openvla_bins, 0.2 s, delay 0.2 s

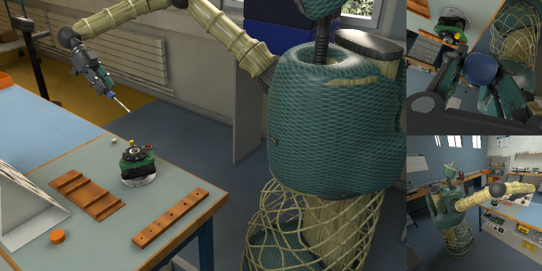R -367 -182 1370, 59 81 -6, 58 -37 73, 30. Base. Camera 805, -3 -85 -53

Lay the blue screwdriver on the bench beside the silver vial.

105 146 135 118 141 111 0 128 128 128
